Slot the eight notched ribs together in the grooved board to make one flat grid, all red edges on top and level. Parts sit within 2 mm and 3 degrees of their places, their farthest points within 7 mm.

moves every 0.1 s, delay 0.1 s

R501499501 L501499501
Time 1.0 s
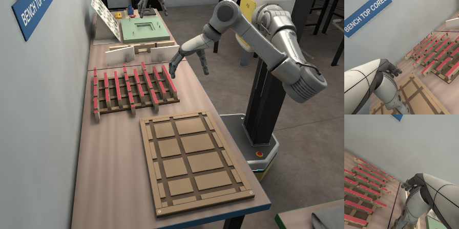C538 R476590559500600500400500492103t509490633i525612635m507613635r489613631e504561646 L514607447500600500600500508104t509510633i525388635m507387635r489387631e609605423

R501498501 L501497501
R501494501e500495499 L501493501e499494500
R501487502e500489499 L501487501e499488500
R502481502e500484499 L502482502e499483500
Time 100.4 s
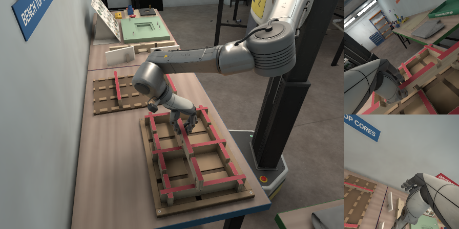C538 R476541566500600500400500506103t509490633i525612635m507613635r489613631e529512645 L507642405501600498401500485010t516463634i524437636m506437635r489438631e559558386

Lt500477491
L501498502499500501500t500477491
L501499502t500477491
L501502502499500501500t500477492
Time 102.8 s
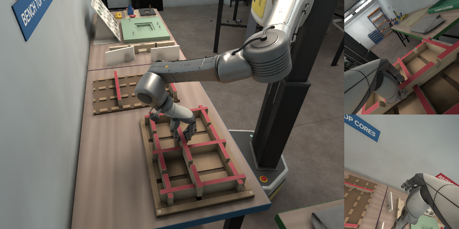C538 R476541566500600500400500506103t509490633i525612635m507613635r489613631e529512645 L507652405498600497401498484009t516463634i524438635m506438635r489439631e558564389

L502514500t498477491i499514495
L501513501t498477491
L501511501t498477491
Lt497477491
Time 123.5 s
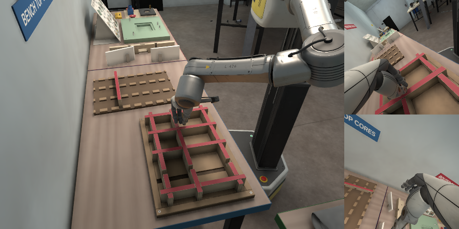C538 R476541566500600500400500506103t509490633i525612635m507613635r489613631e529512645 L508646424500600501522501402000t518455634i526443635m507445635r488443631e588561378

L474487530500484500500i500488500m500488500r500491500
L463490543500479500500t499505500r500494500
L454493552500474501500i499498499
L450496558500471501500e466551527
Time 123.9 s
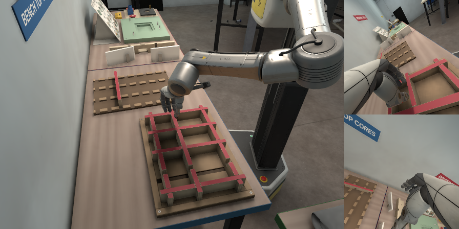C538 R476541566500600500400500506103t509490633i525612635m507613635r489613631e529512645 L498642436501600500543500410025t515470634i526428636m507429635r488429631e582564380

L448498560500470501500e464563538
L448499560499470502500e460566550
L448500561499469502500
L447500561500469502500
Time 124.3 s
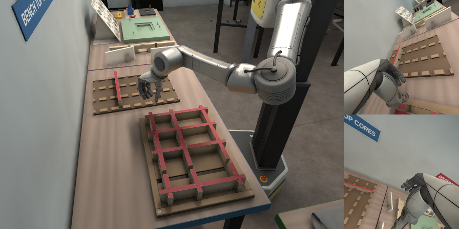C538 R476541566500600500400500506103t509490633i525612635m507613635r489613631e529512645 L475642460501600500577499436026t515470634i525428635m507428635r488427631e567587395

L448500561500470501500
L448500560499470501500
L449501560498470501500
L451503558498471501500
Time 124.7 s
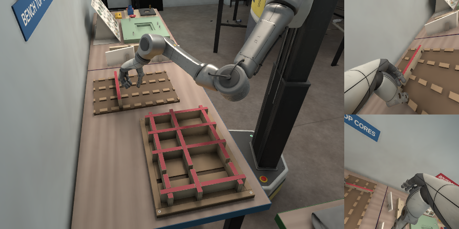C538 R476541566500600500400500506103t509490633i525612635m507613635r489613631e529512645 L452642485501600501597499476026t515470634i525428635m507428635r488427631e546605426

L457506552499474502500
L466510542499479502500
L476512529499485501500
L487511516499491501500
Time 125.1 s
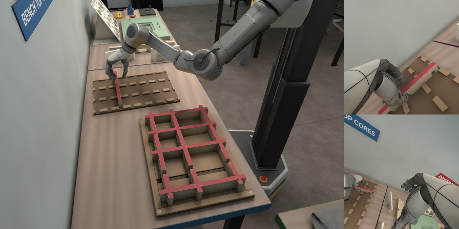C538 R476541567500600500400500506103t509490633i525612635m507613635r489613631e529512645 L433645507501600501599499513026t515470634i525428635m507428635r488427631e531605459

L495508506
L500504501500499501500
hold
hold
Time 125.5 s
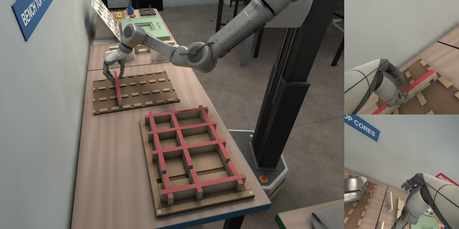C538 R476541567500600500400500506103t509490633i525612635m507613635r489613631e529512645 L429648512500600500598500521026t515470634i525428635m507428635r488427631e528604467

hold
hold
L501499499
L501499498
hold
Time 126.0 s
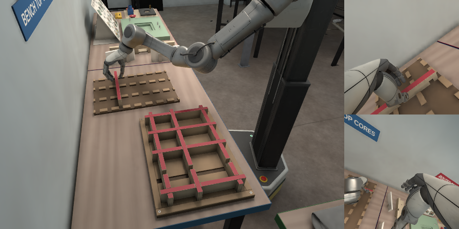C538 R476541567500600500400500506103t509490633i525612635m507613635r489613631e529512645 L429649512500600500598500521026t515470634i525428635m507428635r488427631e528604467

hold
L501499499
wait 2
L501501499
L501504499t500499500m500501500r500501500
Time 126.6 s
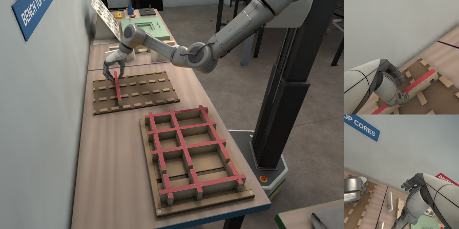C538 R476541567500600500400500506103t509490633i525612635m507613635r489613631e529512645 L429649511500600500598500521026t515470634i525428635m507428635r488427631e528604467

L501508500t500497500i500503500m500503500r500503500
L501511500500499501500t500496500i499501500m500501500r500505500
L502513499t500500501i500499500m500501500r500501500
L502513499t500498500i500502500m500503500r500503500
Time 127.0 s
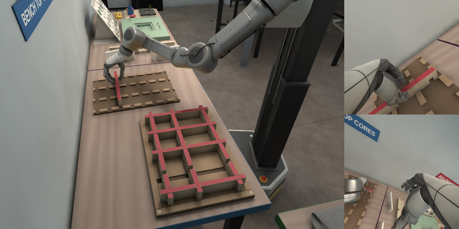C538 R476541567500600500400500506103t509490633i525612635m507613635r489613631e529512645 L429652511500600500598500522022t516468634i525430635m507430635r488430632e529604468

L501509500t501496500i500504500m500505500r500505500
L501505500t501494500m500505500
L501503499i500504500m500505500r500506500
Li500504500m500505500r500506500
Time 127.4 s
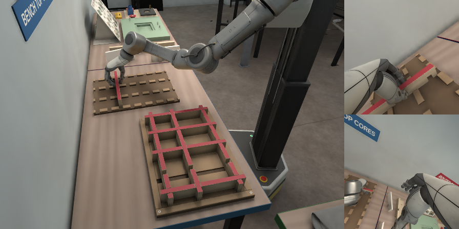C538 R476541567500600500400500506103t509490633i525612635m507613635r489613631e529512645 L429657512500600500597501522015t516464634i525432635m507434635r488435632e530605469

Lt500501500m500500499r500501500
Li500504500m500499499
Lt500499499i500504500
Lt501494499i500501500m500501500r500502499
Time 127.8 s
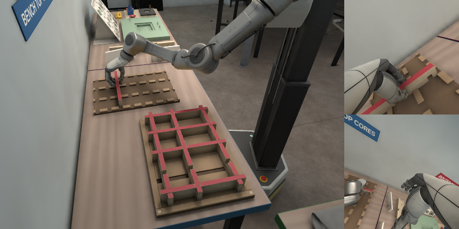C538 R476541567500600500400500506103t509490633i525612635m507613635r489613631e529512645 L429657511499600500598501522014t516466635i525436635m507436635r488437632e530605469

Lt502485496i499504498m500503499r500503499
L502497500t502478493i498508496m500506498
L501492500t502477492i498511496r500504499e495494499
L501483499t502478492i498512496m499506498
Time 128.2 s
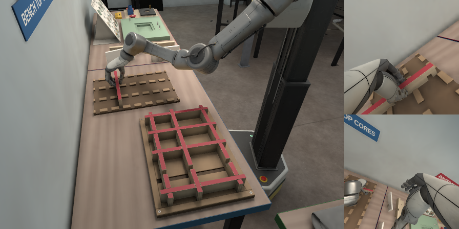C538 R476541567500600500400500506103t509490633i525612635m507613635r489613631e529512645 L429657512500600500598500522010t516463634i524436635m507436635r488437632e530606469

L501475499t502479492r501505498
L501471500t502479492r501506498
L501469499t502479492m500506497r500505498
L503469497500501499500t502479492r500504499
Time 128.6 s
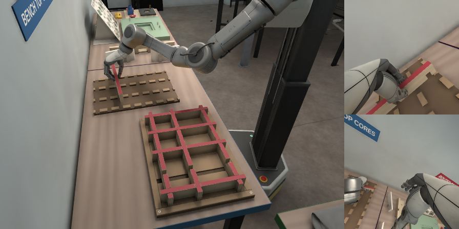C538 R476541567500600500400500506103t509490633i525612635m507613635r489613631e529512645 L429647511499600500598501522010t516462634i524436635m506437635r489438632e528604467

L506470493500502499500t501479492
L511477486500505500500t501479492
L517484477500508500500t501479492
L525492467500511500500t501479492r500504498e516506457
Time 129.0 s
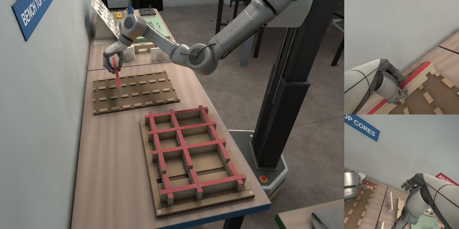C538 R476541567500600500400500506103t509490633i525612635m507613635r489613631e529512645 L432636507499600500599500517010t516462634i524436635m506437635r489438632e528603461

L532497457500515500500t501479492
L538499448500518499500t501479492
L542499443500520499500t501479492
L544500440499521499500t501479492r500503499
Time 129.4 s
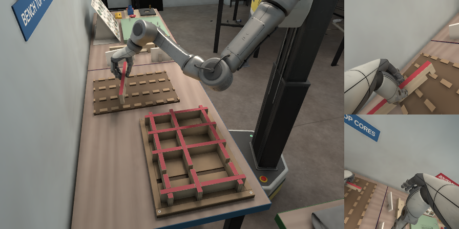C538 R476541566500600500400500506103t509490633i525612635m507613635r489613631e529512645 L446635488499600500600501494010t516462634i524436635m506437635r489439631e539606439

L545500438499521499500t501479492
L545499438500521499500t501479493
L546499439500522499500t500479493
L546499439500522499500t500479492
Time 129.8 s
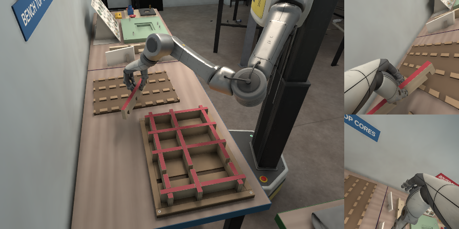C538 R476541566500600500400500506103t509490633i525612635m507613635r489613631e529512645 L465635462499600499593500463010t516462634i524436635m506437635r489438632e560601410

L545499439500521499500t500479492i499512495
L545499439500521499500t500479492
L546499438500522499500t500479492
L546498438500521500500t500479493
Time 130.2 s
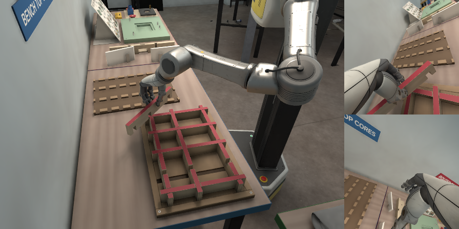C538 R476541566500600500400500506103t509490633i525612635m507613635r489613631e529512645 L484635436499600499576500435010t516463634i524436635m506437635r489438632e581581387

L545498438500521500500t500479493
L545499438500521499500t500479493e524466489
L545498438499521499500t500479492
L544498441499521500500t500479492
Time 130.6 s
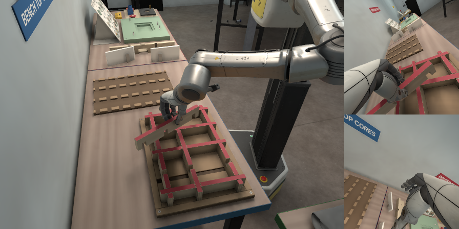C538 R476541566500600500400500506103t509490633i525612635m507613635r489613631e529512645 L503635410499600499552500415010t516463635i524436635m506437635r489438632e595559377

L542499443500520499500t500479492
L537501450500517499500t500479493
L531503458499515499500t499479493
L524507469499511499500t499479493
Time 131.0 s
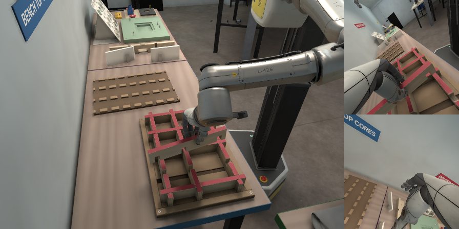C538 R476541566500600500400500506103t509490633i525612635m507613635r489613631e529512645 L519636387498600500527500404010t516463635i524436635m506437635r489438632e604555376

L517509478499507499500t499479492i499511496
L511511487499504499500t499479492
L506511494t499479492r500504498
L503508499t499479492
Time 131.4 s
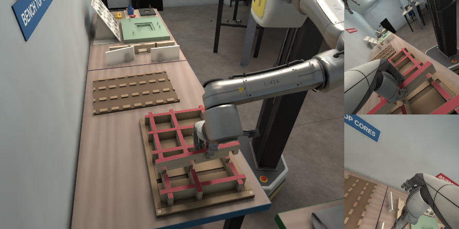C538 R476541566500600500400500506103t509490633i525612635m507613635r489613631e529512645 L525640379498600500517500401010t516463634i525437635m506437635r488438632e604558377

L502505500t499479492
Lt499479492r500503499
L501500501t499479492
Lt499479493
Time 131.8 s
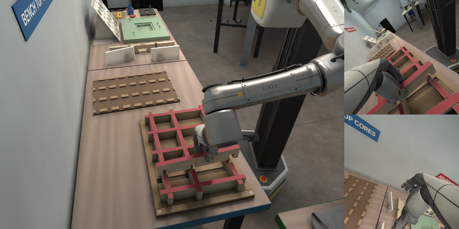C538 R476541566500600500400500506103t509490633i525612635m507613635r489613631e529512645 L526643378499600499517500401010t516463634i525437635m506437635r488438631e604560377

Lt499479493
Lt499479493
Lt499479492
Lt499479492
Lt498479492
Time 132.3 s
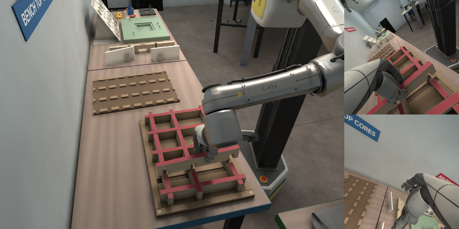C538 R476541566500600500400500506103t509490633i525612635m507613635r489613631e529512645 L526643378499600499517499401010t516463635i525437635m506437635r488438631e604560377

Lt498479493
L502497503t498479493
Lt498479492
Lt498479492
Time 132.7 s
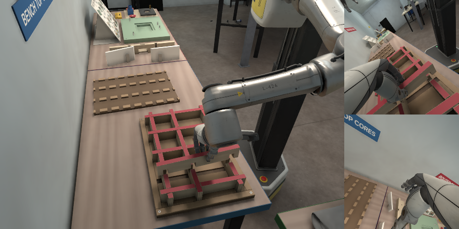C538 R476541566500600500400500506103t509490633i525612635m507613635r489613631e529512645 L526643379499600499517499401010t516463635i525437635m506437635r488438631e604560377

Lt498479492
Lt498479492
L501498501500501501500t498479493
Lt498479493
L501498501499500501500t498479492
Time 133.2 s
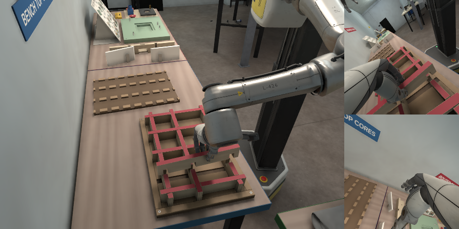C538 R476541566500600500400500506103t509490633i525612635m507613635r489613631e529512645 L526643379498600499517500401010t516463634i525437635m506437635r488438631e604560377

L501499501499501502500t498479492
L501499501499501502500t498479492
L501499501498501502500t498480492
L501500501498501502500t497480493
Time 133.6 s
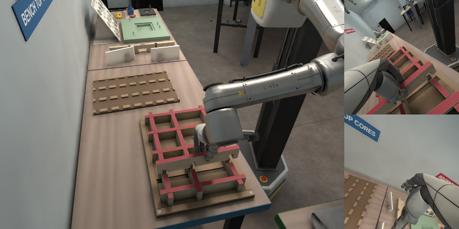C538 R476541566500600500400500506103t509490633i525612635m507613635r489613631e529512645 L525643379496600498516499401010t516463634i525437635m506437635r488438631e605560377

L501503501499501502500t497480493
L501507501t497479493
L501509501t497479493e495506501
L501510501t497479493
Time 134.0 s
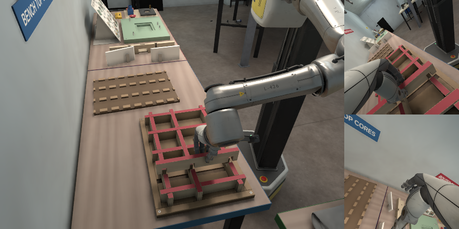C538 R476541566500600500400500506103t509490633i525612635m507613635r489613631e529512645 L525645379494600497514498401010t516463634i525437635m506437635r488438631e605561377

L502510501t497479493
L502513501t497479492
L502512500t497479492
L502507499t497479492
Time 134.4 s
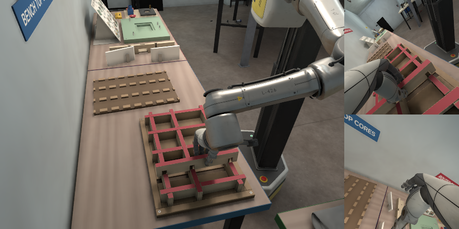C538 R476541566500600500400500506103t509490633i525612635m507613635r489613631e529512645 L525649379494600496514497401010t516463635i525437635m506438634r488439631e604563378

L502505499t497479493
L502505499t497480493
L500504500t497480493
L499502502t497480493
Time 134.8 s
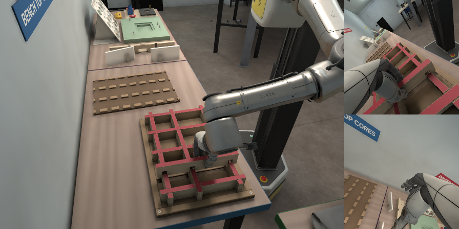C538 R476541566500600500400500506103t509490633i525612635m507613635r489613631e529512645 L525651378494600497514498401010t516463634i525437635m506437634r488439631e604565378

L500502504t497480492
L502502504t497479493
L503502502t497479493m500504499
L503502500t497479493
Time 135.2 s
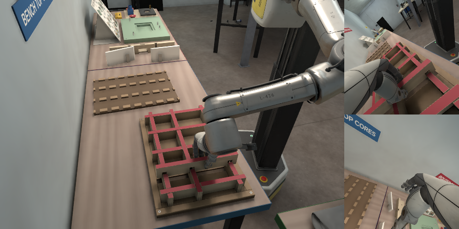C538 R476541566500600500400500506103t509490633i525612635m507613635r489613631e529512645 L525651379494600496515497401010t516464634i525437635m506438634r488439631e604565378

L503503499t497478493
L502503499t496479492r500503499
L502505500t496479493
L501509501t496480493m500505498
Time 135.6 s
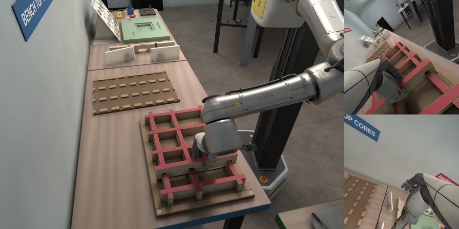C538 R476541567500600500400500506103t509490633i525612635m507613635r489613631e529512645 L525652378494600496515497401010t516463634i525437635m506437635r488439631e604566379

L502514502t496480493
L502515502t496479493
L503513501t496479492
L503511501t496479492
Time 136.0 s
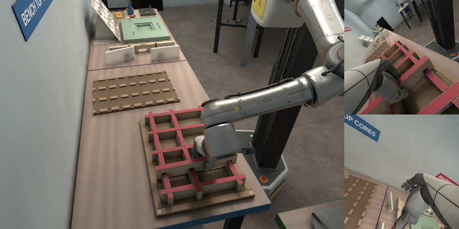C538 R476541566500600500400500506103t509490633i525612635m507613635r489613631e529512645 L525656379494600497515497401010t516463634i525437635m507438635r488439631e603569379

Lt496479493
L502504501t496479493
Lt496480493i499509497r501504498
Lt495484494m500503499r501506498
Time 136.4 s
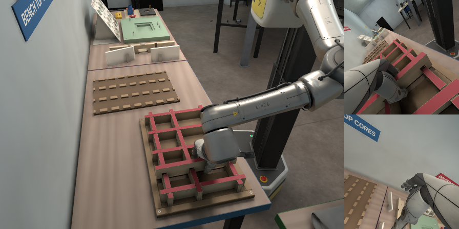C538 R476541566500600500400500506103t509490633i525612635m507613635r489613631e529512645 L525659378494600497514497401002t517459633i524440634m507440634r488439631e603571380

Lt496492497i499504498m500501499r500504499
Lt499500500i500501500m500499500r499500500
L501496502t500502501i500498501r499497501
L501496502t500502500i500498500m500498501
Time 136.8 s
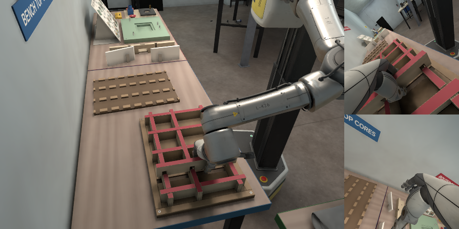C538 R476541566500600500400500506103t509490633i525612635m507613635r489613631e529512645 L525659378494600496514497401000t517458633i524441633m507442633r488441631e603571380

L501493501i500498500m500498501r500497500
L501487501t500500499m500497500
L501480501t500502500i500496500m500495500r500495500
L502476501t499508500i500491500m500490500r500490500
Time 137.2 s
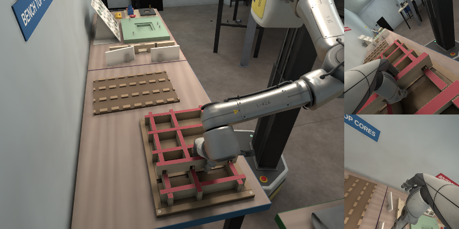C538 R476541566500600500400500506103t509490633i525612635m507613635r489613631e529512645 L525656379494600497515497401008t517462634i525437634m507438634r488437631e603569380

L501473501t501493498i500502499m500501500r501504500e501481495
L502474501t502480494i499510498m500507499
L503477501t503471490i498517496m499511498
L507485503501499499500t503472489i498515495
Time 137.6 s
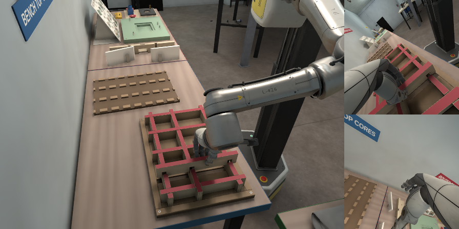C538 R476541566500600500400500506103t509490633i525612635m507613635r489613631e529512645 L525646378494600496515497401011t516463633i525435634m507436634r489437632e605561377

L511490503501498499500t502475490i498516494m499508497r500506498
L516495503501497498500t502475490r500507497
L520498504502497497500t502475490
L524500505502497497500t502474489r500504498
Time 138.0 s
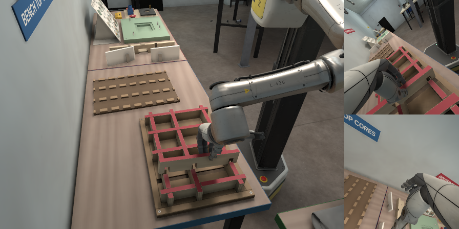C538 R476541566500600500400500506103t509490633i525612635m507613635r489613631e529512645 L529642379495600497517498401009t517462634i524435635m506437635r489438632e609557377

L524502505502497497500t502473489r500503499
L519503503502498497500t502479491
L511503502t501483492i499506498
L504502500t501485493i499509497r500501500
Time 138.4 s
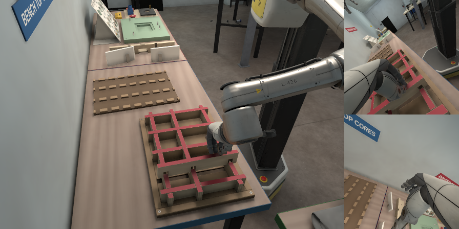C538 R476541566500600500400500506103t509490633i525612635m507613635r489613631e529512645 L537643381499600500521500402000t519451631i524441633m506439634r489442630e614555377

Lt501485493
Lt501486493
Lt501486493r500501500
Lt501485493i498511496m500505499
